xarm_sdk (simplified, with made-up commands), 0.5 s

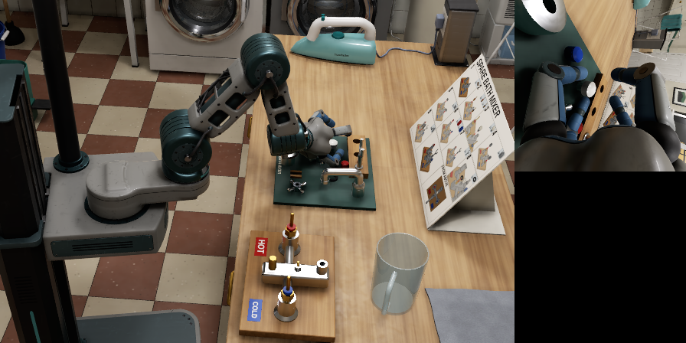R 639 225 53, 67 59 -45, 71 -35 61, 61, tips 0 -42 157, 38 0 157, 0 38 157, -43 0 157. Base. Camera 187 -1316 1221, 12 77 -63, 99 -13 3
arm.set_servo_cartesian([638.5, 225.0, 52.9, 126.4, -40.8, 105.7])
arm.set_gripper_position(324)
arm.move_thumb(0.0, -42.0, 157.0)
arm.move_index(37.9, 0.0, 157.0)
arm.move_middle(0.0, 38.2, 157.2)
arm.move_ring(-42.5, 0.0, 157.2)
base.move(0.0, 0.0, 0.0)

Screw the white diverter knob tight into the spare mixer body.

arm.set_servo_cartesian([633.2, 219.9, 57.5, 126.2, -40.7, 105.8])
arm.set_gripper_position(308)
arm.move_thumb(0.0, -38.2, 156.9)
arm.move_index(38.6, 0.0, 156.9)
arm.move_middle(0.0, 38.8, 157.1)
arm.move_ring(-39.3, 0.0, 157.1)
